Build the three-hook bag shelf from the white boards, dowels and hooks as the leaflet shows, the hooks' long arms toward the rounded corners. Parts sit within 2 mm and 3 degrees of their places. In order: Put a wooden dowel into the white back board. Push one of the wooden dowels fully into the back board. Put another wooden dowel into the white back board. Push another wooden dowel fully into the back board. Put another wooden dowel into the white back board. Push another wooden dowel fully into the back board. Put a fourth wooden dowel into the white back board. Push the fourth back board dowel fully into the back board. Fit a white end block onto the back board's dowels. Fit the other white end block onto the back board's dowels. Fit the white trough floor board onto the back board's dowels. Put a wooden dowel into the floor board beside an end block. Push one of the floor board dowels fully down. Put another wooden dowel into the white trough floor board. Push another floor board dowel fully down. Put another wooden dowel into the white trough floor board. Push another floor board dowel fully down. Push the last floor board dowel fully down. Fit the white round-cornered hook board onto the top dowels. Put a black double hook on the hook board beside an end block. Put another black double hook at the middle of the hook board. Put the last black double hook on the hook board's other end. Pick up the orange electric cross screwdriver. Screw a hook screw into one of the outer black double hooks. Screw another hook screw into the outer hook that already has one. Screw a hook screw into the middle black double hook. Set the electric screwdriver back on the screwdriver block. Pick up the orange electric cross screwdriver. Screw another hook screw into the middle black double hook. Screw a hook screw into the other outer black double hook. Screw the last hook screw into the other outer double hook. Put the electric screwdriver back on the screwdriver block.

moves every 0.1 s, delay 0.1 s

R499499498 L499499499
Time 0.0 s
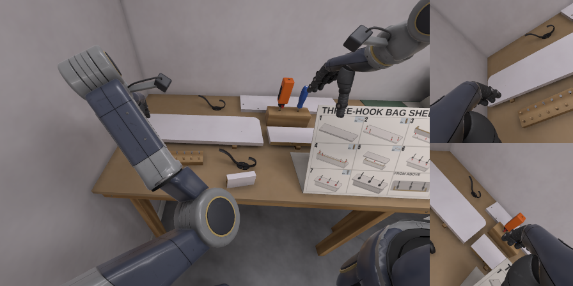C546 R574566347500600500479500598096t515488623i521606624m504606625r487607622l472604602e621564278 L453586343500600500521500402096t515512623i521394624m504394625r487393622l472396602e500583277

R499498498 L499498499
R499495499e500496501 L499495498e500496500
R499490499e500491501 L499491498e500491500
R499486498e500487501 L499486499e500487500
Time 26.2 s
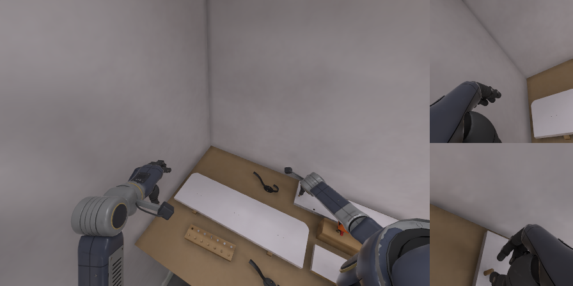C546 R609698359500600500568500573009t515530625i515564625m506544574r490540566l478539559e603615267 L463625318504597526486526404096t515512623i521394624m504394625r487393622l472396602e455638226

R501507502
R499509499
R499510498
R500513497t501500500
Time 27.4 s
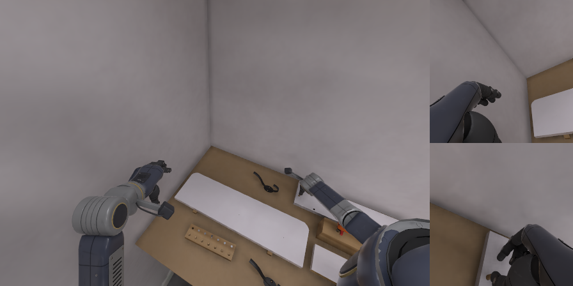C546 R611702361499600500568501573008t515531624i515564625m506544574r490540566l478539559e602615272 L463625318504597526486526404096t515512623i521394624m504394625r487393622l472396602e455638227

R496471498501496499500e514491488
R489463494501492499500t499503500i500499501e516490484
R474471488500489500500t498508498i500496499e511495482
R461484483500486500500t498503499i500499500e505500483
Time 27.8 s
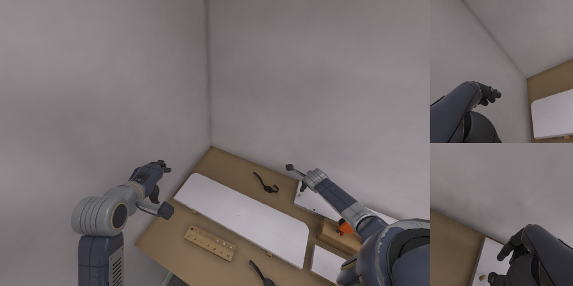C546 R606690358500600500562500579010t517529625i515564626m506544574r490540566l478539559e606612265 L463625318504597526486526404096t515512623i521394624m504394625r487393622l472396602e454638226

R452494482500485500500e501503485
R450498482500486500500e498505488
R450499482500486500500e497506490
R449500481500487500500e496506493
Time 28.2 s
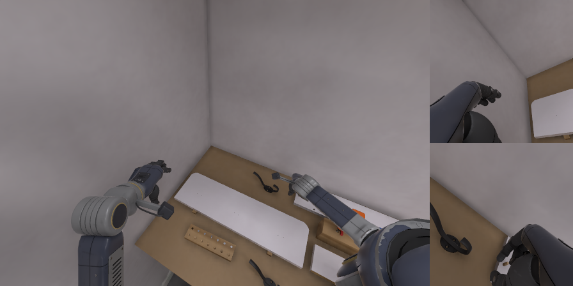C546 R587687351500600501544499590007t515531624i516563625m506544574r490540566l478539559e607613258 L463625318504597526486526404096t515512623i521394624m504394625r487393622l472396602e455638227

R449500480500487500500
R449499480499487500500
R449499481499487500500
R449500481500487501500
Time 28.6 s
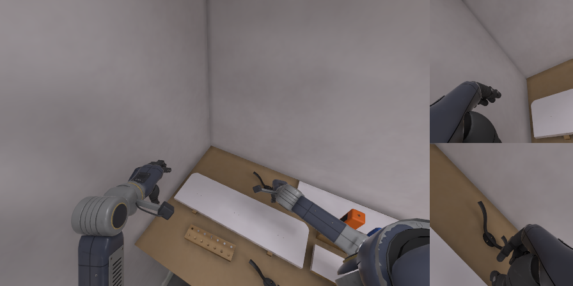C546 R564687343500600500525500597007t515531624i516563625m506544574r490540566l478539559e605616256 L463625318504597526486526404096t515512623i521394624m504394625r487393622l472396602e455638227

R449500481500486501500e493505505
R449499481500486500500e493505509
R450499481500487500500e489507510
R450500480500488500500e486510509
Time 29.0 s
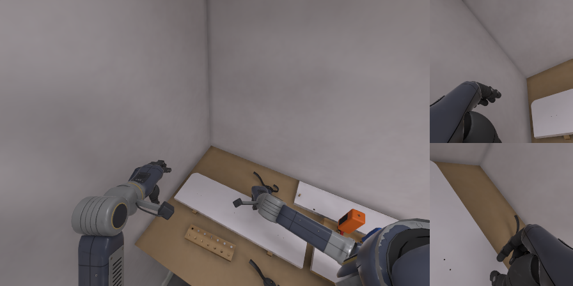C546 R542687335500600500504500600007t515531624i516563625m506544574r490540566l478539559e601619257 L463625318504597526486526404096t515512623i521394624m504394625r487393622l472396602e455638226

R450501480500488500500
R449501480500488500500
R449503481500487500500
R450506481500487500500
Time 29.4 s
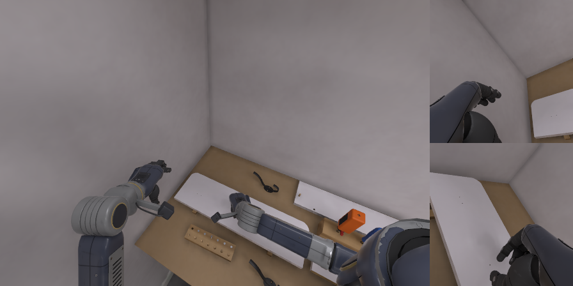C546 R520688326500600500486500599007t515531624i516563625m506544574r490540566l478539559e594624261 L463625318504597526486526404096t515512623i521394624m504394625r487393622l472396602e455638227

R451509481500487501500
R451510481500487501500
R451511482500487500500
R452511482501487500500
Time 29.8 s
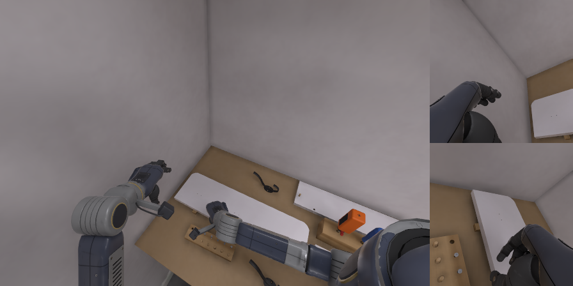C546 R499692318500600500466500594007t515531624i516563625m506544574r490540566l478539559e582630264 L463625318504597526486526404096t515512623i521394624m504394625r487393622l472396602e455638227

R454511483501487501500
R459510484501489501500
R470508487500492500500e478505500
R481505492500495500500
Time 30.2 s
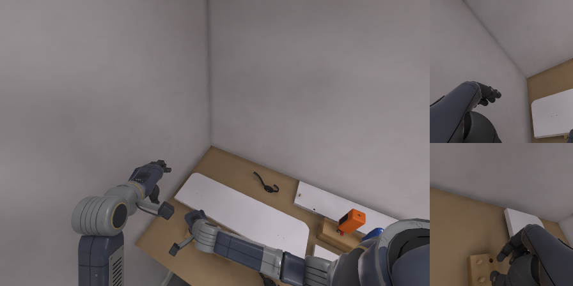C546 R480697311500600500450500587007t515531624i516563625m506544574r490540566l478539559e568635261 L463625318504597526486526404096t515512623i521394624m504394625r487393622l472396602e455638227

R491502497
R497500499501499501500
hold
hold
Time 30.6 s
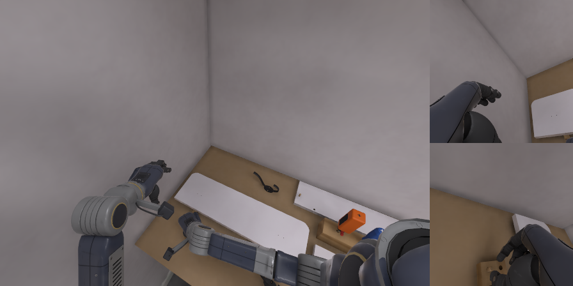C546 R476698310500600501447500585007t515531624i516563625m506544574r490540566l478539559e565635262 L463625318504597526486526404096t515512623i521394624m504394625r487393622l472396602e455638227

hold
hold
R501500500
R502500500
hold
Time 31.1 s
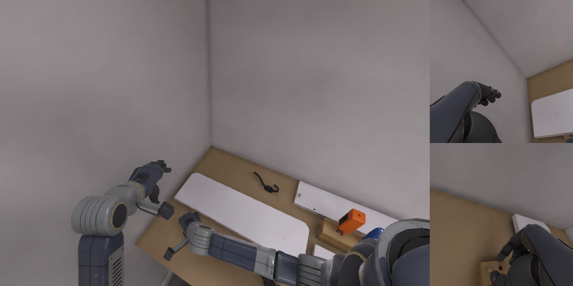C546 R477698310500600501447499585007t515531624i516563625m506544574r490540566l478539559e565635262 L463625318504597526486526404096t515512623i521394624m504394625r487393622l472396602e455638227

hold
hold
R500507498499500500500
R500515498
R500515499
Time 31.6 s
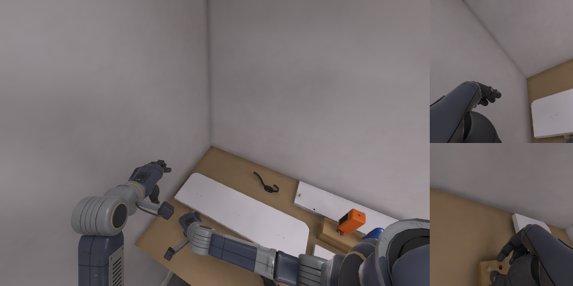C546 R477699310500600500447500585007t515531624i516563625m506544574r490540566l478539559e565635262 L463625318504597526486526404096t515512623i521394624m504394625r487393622l472396602e455638227

R500511499
R501506499
hold
hold
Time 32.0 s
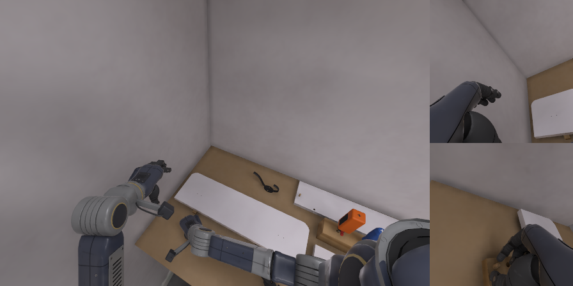C546 R477704310500600500447500585007t515531624i516563625m506544574r490540566l478539559e564635262 L463625318504597526486526404096t515512623i521394624m504394625r487393622l472396602e455638227

Rt500503500i500497500
Ri500496500
Rt500503500i500496500
Rt500499500i500499500
Rt500503499i500497499m500500499r500500499l501500499
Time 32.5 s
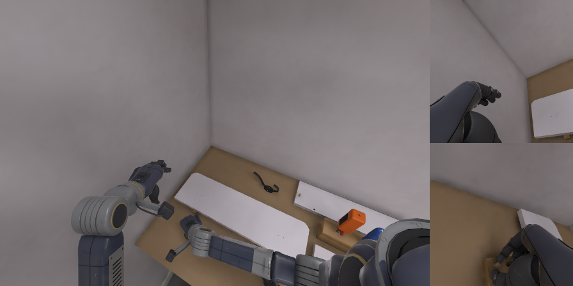C546 R477704310500600500447500585003t515534624i516559625m506544574r490540566l478539559e564635262 L463625318504597526486526404096t515512623i521394624m504394625r487393622l472396602e455638227

Rt500502500i500499500m500499500r500501500l501500500
Rt500502500i500498500
Rt500501500i500498500m500500498r500500498l500500499
Rt500501500i500499500m500501500r500500501l500500501
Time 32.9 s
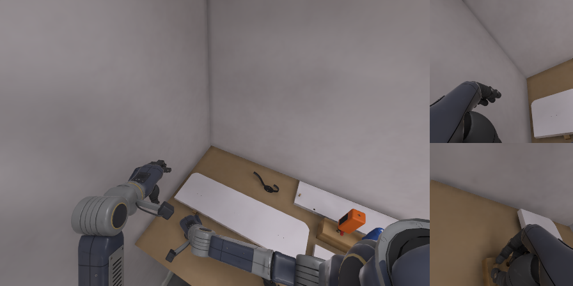C546 R477704310500600500447500585000t515535624i516558625m506543574r490541566l479539559e564635262 L463625318504597526486526404096t515512623i521394624m504394625r487393622l472396602e455638227

Rt500502499i501497499r500500499l500500499
Rm500500499r500500499
Rm500500497r500500497l500500498
Rt500502500l500501498
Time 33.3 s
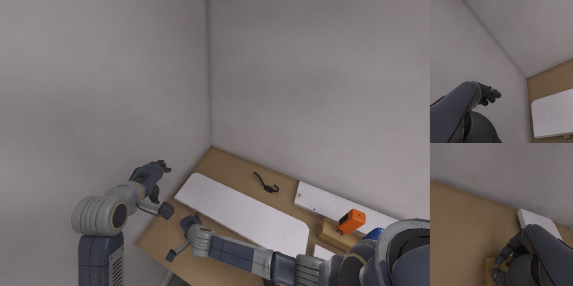C546 R477704310500600500447500585000t515536624i516556625m506544573r490540565l479539558e564635262 L463625318504597526486526404096t515512623i521394624m504394625r487393622l472396602e455638227

Rm500500498r500501498
Ri500499500m500500498
Rl500500499
hold
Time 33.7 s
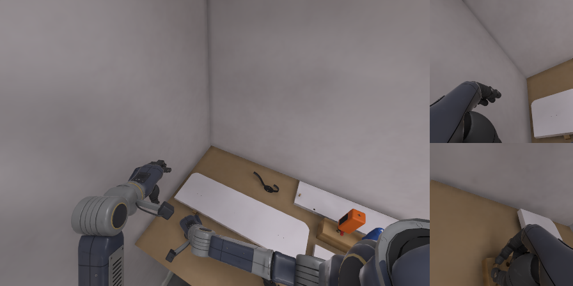C546 R477704310500600500447500585000t515536624i517556625m507544570r490541562l479540557e564635262 L463625318504597526486526404096t515512623i521394624m504394625r487393622l472396602e455638227

Ri500497499
hold
Rt500502499r500500499
hold
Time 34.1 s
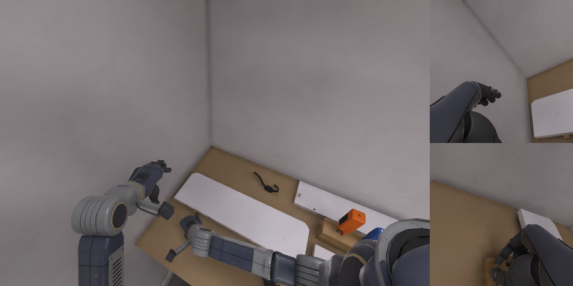C546 R477704310500600500447500585000t515536624i516556625m507544569r490541562l478540556e564635262 L463625318504597526486526404096t515512623i521394624m504394625r487393622l472396602e455638227

hold
hold
hold
hold
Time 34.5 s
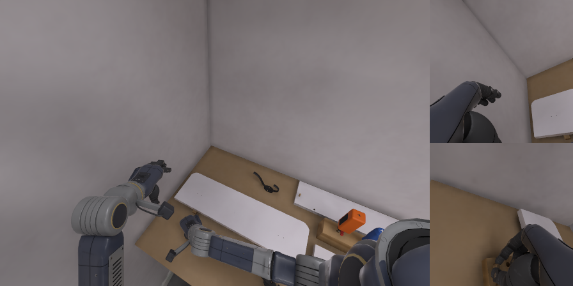C546 R477704310500600500447500585000t515536624i516556625m507544569r490541561l478540556e564635262 L463625318504597526486526404096t515512623i521394624m504394625r487393622l472396602e455638227

hold
hold
R500494499
R500489499
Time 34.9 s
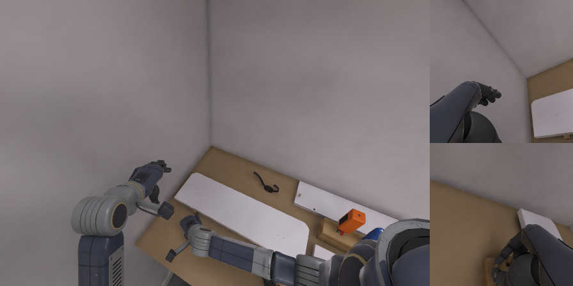C546 R477704310500600500447500585000t515536624i516556625m507544569r490541561l478540556e564635262 L463625318504597526486526404096t515512623i521394624m504394625r487393622l472396602e455638227

R500487498
R501486499
R501482499
R502478500e504498504
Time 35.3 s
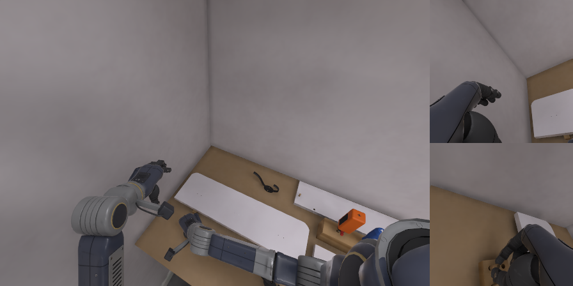C546 R477699310500600500447500585000t515536624i516556625m507544569r490541561l478540556e565635262 L463625318504597526486526404096t515512623i521394624m504394625r487393622l472396602e455638227

R510476501500503500500e508498500
R521477503500507500500e514498496
R535481507500511500500e524494499
R547486509500514499500e534489505
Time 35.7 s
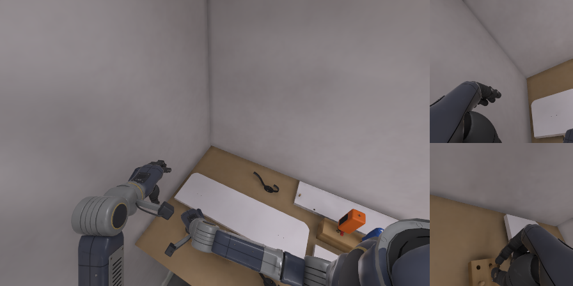C546 R481690311499600500452500587000t515536624i516556625m507544569r490541561l478540556e569635261 L463625318504597526486526404096t515512623i521394624m504394625r487393622l472396602e455638226

R553489509500516499500
R554489509500517500500
R553489509499517500500
R552490509499517499500
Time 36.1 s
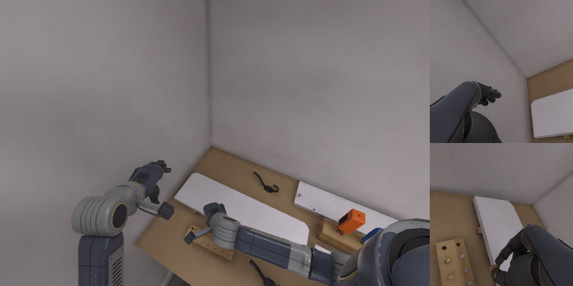C546 R502684315499600500473499596000t515536624i516556625m507544569r490541561l478540556e585629263 L463625318504597526486526404096t515512623i521394624m504394625r487393622l472396602e455638226

R553492510500517499500
R553494510500516500500
R553496510500516500500
R553498510500516499500t501503500i500498500
